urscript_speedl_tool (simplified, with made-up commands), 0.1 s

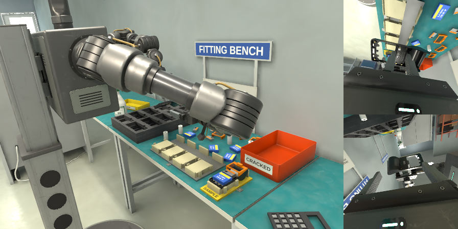R 24 339 994, -58 0 82, -82 0 -58, 110. L -36 315 1068, 29 86 -42, 82 0 58, 26. Base. Camera 553, -3 34 94, 100 8 0

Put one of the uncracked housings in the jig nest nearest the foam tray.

right: speedl(in_tool([0.000, 0.000, 0.000, 0.00, 0.00, 0.00]), a=5)
right: rq_move(0)
left: speedl(in_tool([0.069, -0.041, 0.128, 0.04, 0.99, -0.01]), a=5)
left: rq_move(217)
set_base([0.000, 0.000, 0.00])
